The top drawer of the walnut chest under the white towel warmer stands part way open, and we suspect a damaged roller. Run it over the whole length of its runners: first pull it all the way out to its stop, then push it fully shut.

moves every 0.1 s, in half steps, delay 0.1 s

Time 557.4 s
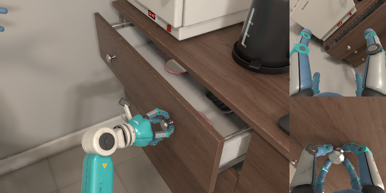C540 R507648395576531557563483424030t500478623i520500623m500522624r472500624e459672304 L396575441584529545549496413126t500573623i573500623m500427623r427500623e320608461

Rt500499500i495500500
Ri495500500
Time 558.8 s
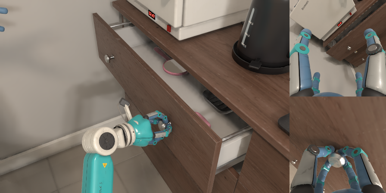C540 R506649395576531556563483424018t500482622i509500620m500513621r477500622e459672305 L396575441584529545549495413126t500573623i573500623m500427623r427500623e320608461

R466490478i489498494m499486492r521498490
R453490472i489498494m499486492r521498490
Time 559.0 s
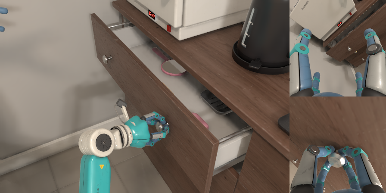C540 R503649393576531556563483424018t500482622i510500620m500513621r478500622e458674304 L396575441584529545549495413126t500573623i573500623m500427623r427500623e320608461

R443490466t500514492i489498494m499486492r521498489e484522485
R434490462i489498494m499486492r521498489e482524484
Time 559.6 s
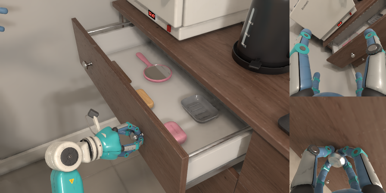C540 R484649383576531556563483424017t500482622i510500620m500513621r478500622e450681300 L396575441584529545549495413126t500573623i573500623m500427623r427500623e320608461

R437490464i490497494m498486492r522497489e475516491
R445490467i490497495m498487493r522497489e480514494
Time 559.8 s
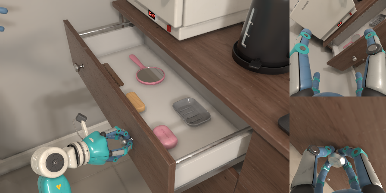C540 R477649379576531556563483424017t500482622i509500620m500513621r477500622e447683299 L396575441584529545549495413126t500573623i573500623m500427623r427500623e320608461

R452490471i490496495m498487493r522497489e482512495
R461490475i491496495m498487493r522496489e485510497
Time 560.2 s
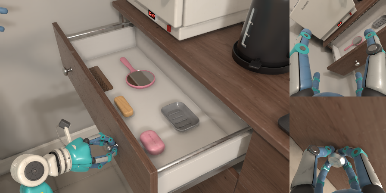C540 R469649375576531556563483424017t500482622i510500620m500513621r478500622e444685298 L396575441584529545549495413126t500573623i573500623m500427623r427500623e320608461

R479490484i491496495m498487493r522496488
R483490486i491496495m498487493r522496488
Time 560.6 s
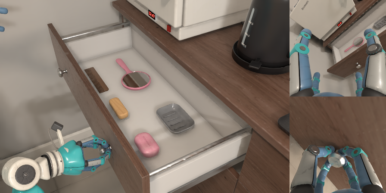C540 R466649373577531556563483424018t500482622i510500620m500513621r478500622e443686298 L396575441584529545549495413126t500573623i573500623m500427623r427500623e320608461

Ri491495496m497487493r523496488
Rt500513493i484500489m500483489r520500490
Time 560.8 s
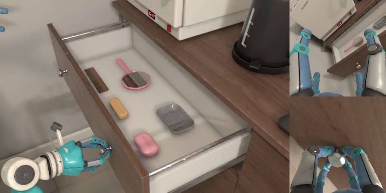C540 R466649373577531556563483424018t500482622i510500621m500513621r478500622e442686298 L396575441584529545549495413126t500573623i573500623m500427623r427500623e320608461

hold
hold
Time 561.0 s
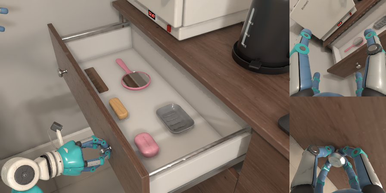C540 R466649373577531556563483424018t500481622i510500620m500513621r478500622e443686298 L396575441584529545549495413126t500573623i573500623m500427623r427500623e320608461

R496490495
R506490499
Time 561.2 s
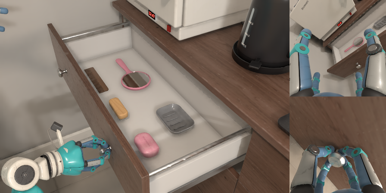C540 R466649373577531556563483424017t500482622i509500620m500512620r477500622e443686298 L396575441584529545549495413126t500573623i573500623m500427623r427500623e320608461

R522490507
R539492518i487500492m500485491r522500489e521490504
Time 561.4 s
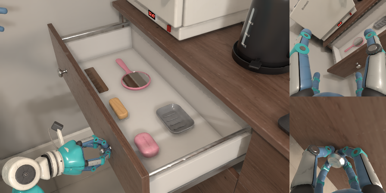C540 R468648374577531556563483424012t500483621i506500617m500509618r478500622e443685298 L396575441584529545549495413126t500573623i573500623m500427623r427500623e320608461

R555496528i492500495m500489495e528486504
R571496538e531482508
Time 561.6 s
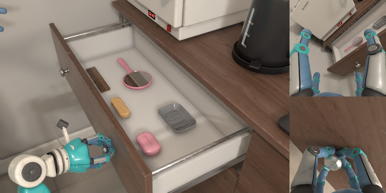C540 R473648376577530556562483424012t500484621i506500617m500509617r480500621e446684298 L396575441584529545549496413126t500573623i573500623m500427623r427500623e320608461

R579496544m500491496r519500490e533478512
R584496547t500506497i498500500m500497501r512500495e535474513
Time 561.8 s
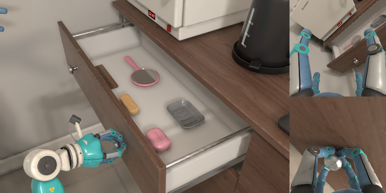C540 R481648381577530556562483423012t500484621i506500617m500509617r480500621e449682299 L396575441584529546549496413126t500573623i573500623m500427623r427500623e320608461

R588496547t500508496i496500499m500495500r514500493e536470514
R588496547t500510495i494500497m499493498r517500491e537466517
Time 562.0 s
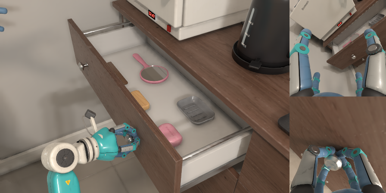C540 R491648386577530556562483424012t500483621i506500617m500509617r479500622e453679301 L396575441584529546549496413126t500573623i573500623m500427623r427500623e320608461

R588496547t500509496i496499498m499495499r515499492e536464518
R586496548t500508496i497499499m499497500r514499493e535460520
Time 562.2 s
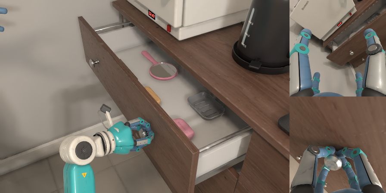C540 R500648391577530556562483424012t500483621i506500617m500509617r480500621e457675303 L396575441584529546549496413126t500573623i573500623m500427623r427500623e320608461

R582496546t500507497i499499500m499498501r513499494e532460521
R576496541i499499500m499498501r513499493e528460523
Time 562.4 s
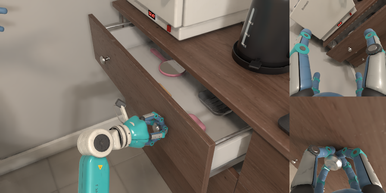C540 R509648396577530556562483424012t500483621i506500617m500509617r479500621e460671305 L396575441584529546549496413126t500573623i573500623m500427623r427500623e320608461

R569496537i499499500m499498501r514499493e524460522
R562496533e522460521
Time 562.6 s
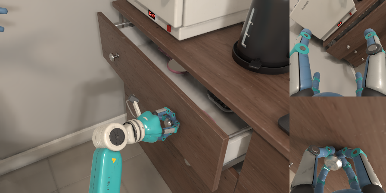C540 R517648400577530556562483424012t500483621i506500618m500509617r479500622e463666308 L396575441584529546549496413126t500573623i573500623m500427623r427500623e320608461

R551496528i499499500m499499502r514499493e519464519
R543496523i499499500m499499502r514499493e515468517
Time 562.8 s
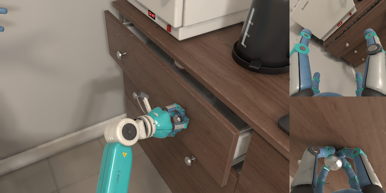C540 R523648403577530556562483424012t500483621i506500618m500509617r479500622e465663310 L396575441584529546549496413126t500573623i573500623m500427623r427500623e320608461

R535496520t500508496i499499500m499499502r514499493
R528496516t500509495i496499499m499497501r517499491
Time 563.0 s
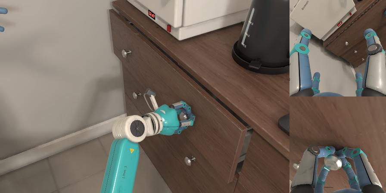C540 R527648405577530556562483424012t500483621i506500618m500509618r479500622e466660311 L396575441584529546549496413126t500573623i573500623m500427623r427500623e320608461

R520496513t500508496i499498500m499500502r515498492
R515496510t500510495i497498499m498498501r517498491
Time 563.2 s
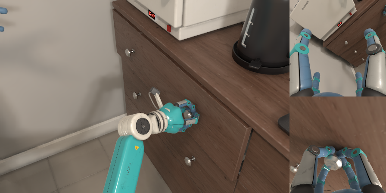C540 R529648407577530556562483424012t500483621i506500618m500509618r479500622e466658312 L396575441584529546549496413126t500573623i573500623m500427623r427500623e320608461

R512496508t500508496i499498500m498500502r515498492
R510496506t500509495i498498499m498499501r516498491
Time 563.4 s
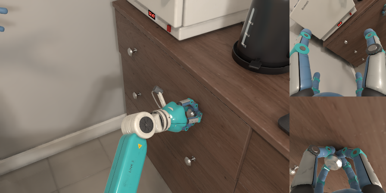C540 R531648408577530556562483424012t500483621i506500618m500509618r479500622e467656313 L396575441584529545549496413126t500573623i573500623m500427623r427500623e320608461

R508496505t500511494i495498497m498497500r518498489
R507496504t500512493i493498496m498495499r521498488
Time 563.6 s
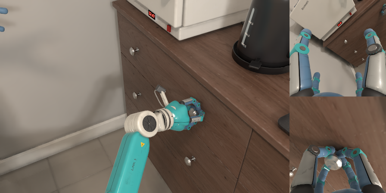C540 R532648409577530556562483424012t500483621i506500618m500509617r479500621e467655314 L396575441584529546549496413126t500573623i573500623m500427623r427500623e320608461

Rt500513493i493498496m498494499r521498487
Ri493498497m498495500r521498488
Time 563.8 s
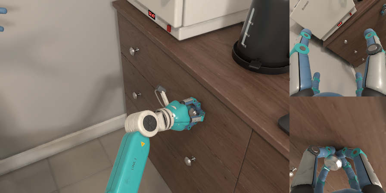C540 R533648409577530556562483424011t500484621i506500617m500509617r480500621e467655314 L396575441584529545549496413126t500573623i573500623m500427623r427500623e320608461

Ri493498497m498495500r521498488
Ri493498497m498495500r521498488
Rt500509495i495498498m498496500r516498491
R502496501t500503498i498499499m499499500r506499497
R497496501t500499500i501500500m500501500r499500500
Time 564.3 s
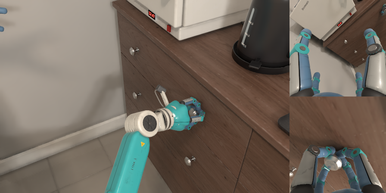C540 R533648409577530556562483424012t500483621i506500617m500509617r479500621e467655314 L396575441584529545549496413126t500573623i573500623m500427623r427500623e320608461

Rt500498500i502500500m500502500r498500500
R496496500t500497500i504500501m500504501r498500500
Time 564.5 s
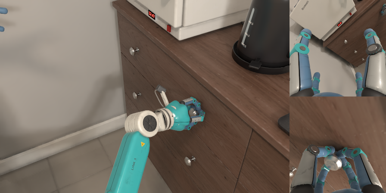C540 R532648409577530556562483424014t500482621i507500617m500510617r477500622e467655314 L396575441584529545549496413126t500573623i573500623m500427623r427500623e320608461

Rt500496500i505500501m500505501r497500500
R497496498t500486501i524500504m500520504r487500500
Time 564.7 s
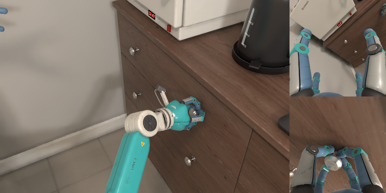C540 R532648409577531556563483424018t500480621i509500617m500512617r475500622e467655314 L396575441584529545549496413126t500573623i573500623m500427623r427500623e320608461

R497496498t500481502i535500505m500533505r477500501
R498498496t500484502i540500504m500537504r478500500
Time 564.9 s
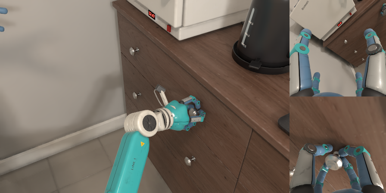C540 R531648409576531557563483424038t500469622i519500619m500521619r466500622e467655314 L396575441584529545549496413126t500573623i573500623m500427623r427500623e320608461

R502498497t500490501i538500502m500536502r490500500
Ri535500501m500531501r501500500
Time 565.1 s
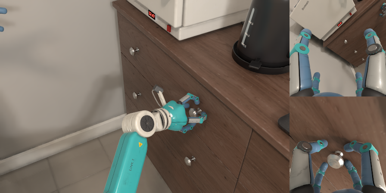C540 R530648408576531557563483424061t500461623i531500620m500536620r455500623e466656314 L395575441584529545549496413126t500573623i573500623m500427623r427500623e320608461

R511496498i533500500m500526500
R511496498i530500500m500521501
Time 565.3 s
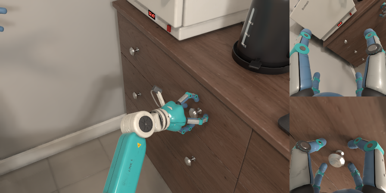C540 R529648408577530557563483424072t500460623i539500620m500546621r457500623e466657313 L395575441584529545549495413126t500573623i573500623m500427623r427500623e320608461

Ri527500500
R513494499i524500501m500512501
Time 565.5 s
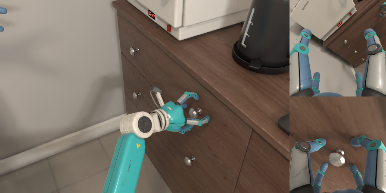C540 R529648408577530557563483424078t500459623i544500620m500551622r459500623e466657313 L395575441584529545549495413126t500573623i573500623m500427623r427500623e320608461

R513494499i522500501m500508501
R511494498i521500501m500504501
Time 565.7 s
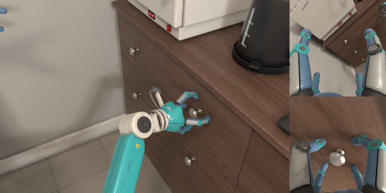C540 R529648408577530557563483424081t500459623i546500621m500554622r459500623e466658313 L395575441584529545549495413126t500573623i573500623m500427623r427500623e320608461

R506492494i519500502m500501502
R499490487i518500502m500497502
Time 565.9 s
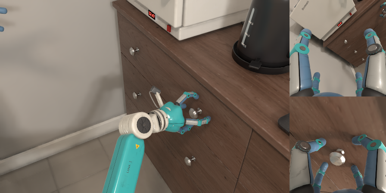C540 R528648407577530557563483424083t500459623i548500622m500556623r459500623e466658313 L396575441584529545549495413126t500573623i573500623m500427623r427500623e320608461

R482484479i515500501m500489501
R466482471i507500500m500487499e500518481
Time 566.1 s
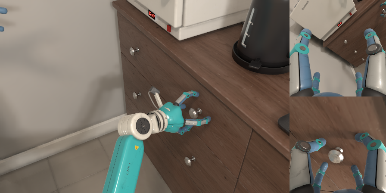C540 R527646405577530557563483424079t500459623i560500624m500552624r459500623e466660311 L396575441584529545549496413126t500573623i573500623m500427623r427500623e320608461

R453478465i487500501m500489499
R450478463i481500500
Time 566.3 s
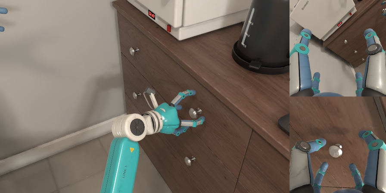C540 R522644402577530557563483424071t500459623i559500624m500544623r459500623e466662309 L396575441584529545549496413126t500573623i573500623m500427623r427500623e320608461

R455480466i482500500
R461482472i490500499
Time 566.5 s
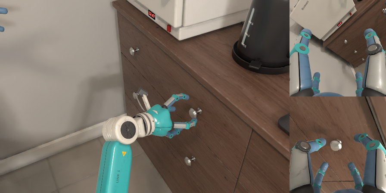C540 R517642398577531557563483424069t500459623i545500624m500542623r459500623e464665307 L396575441584529545549496413126t500573623i573500623m500427623r427500623e320608461

R472486480 L498496499
R481490488
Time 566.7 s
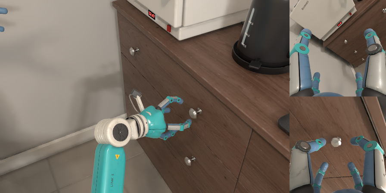C540 R514641396577531556563483424068t500459623i542500623m500541623r459500623e463666307 L396575441584529545549495413126t500573623i573500623m500427623r427500623e320608461

Ri499500500
R497496498
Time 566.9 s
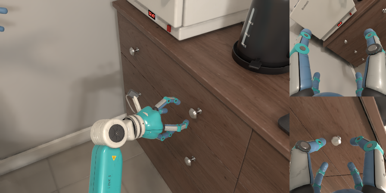C540 R513641395577531556563483424068t500459623i541500623m500541623r459500623e463667306 L396575441584529545549495413126t500573623i573500623m500427623r427500623e320608461

hold
hold
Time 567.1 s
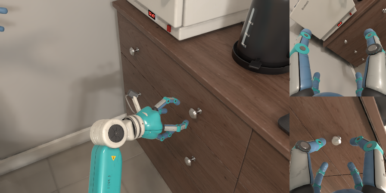C540 R513641395577531556563483424068t500459623i541500623m500541623r459500623e463667306 L396575441584529545549495413126t500573623i573500623m500427623r427500623e320608461

hold
hold
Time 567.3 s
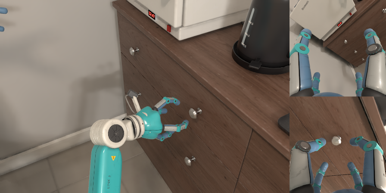C540 R513641395577531556563483424068t500459623i541500623m500541623r459500623e463667306 L396575441584529545549496413126t500573623i573500623m500427623r427500623e320608461

hold
hold
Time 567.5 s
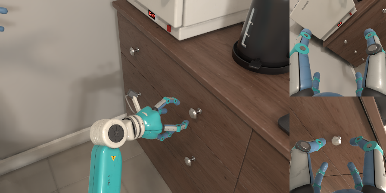C540 R513641395577531556563483424068t500459623i541500623m500541623r459500623e463667306 L396575441584529545549496413126t500573623i573500623m500427623r427500623e320608461

hold
hold
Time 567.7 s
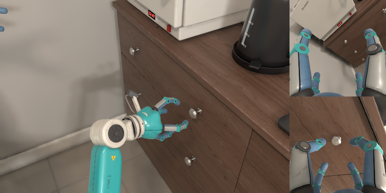C540 R513641395577531556563483424068t500459623i541500623m500541623r459500623e463667306 L396575441584529545549496413126t500573623i573500623m500427623r427500623e320608461

done
